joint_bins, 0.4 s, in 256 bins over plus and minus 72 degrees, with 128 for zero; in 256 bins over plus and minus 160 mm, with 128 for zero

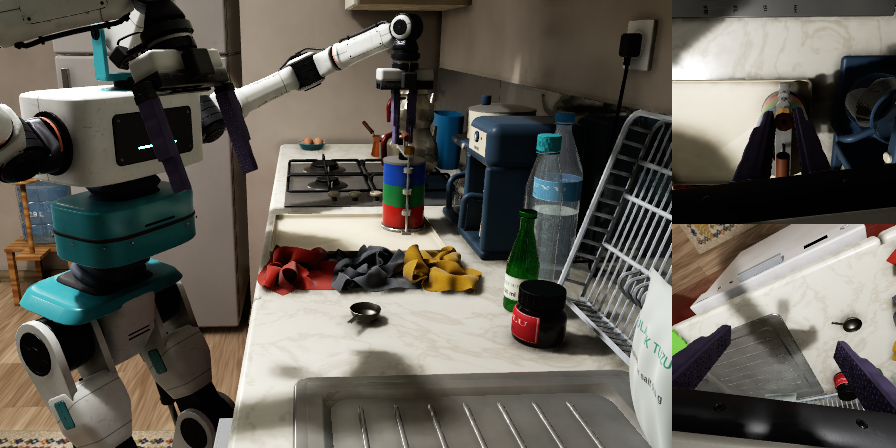R joints 139 45 -109 96 -72 88 -133, 508 -241 270, 37 0 -93, 0 100 0, 128. L joints 134 63 -116 69 103 -110 -44, 447 508 212, 0 0 -100, 75 66 0, 23. Torso joints 335. Base. Camera 1061 -867 446, -48 83 -29, 86 50 0

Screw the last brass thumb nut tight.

128 128 128 128 128 128 128 255 126 129 131 128 127 127 101 0 128 128 128 128
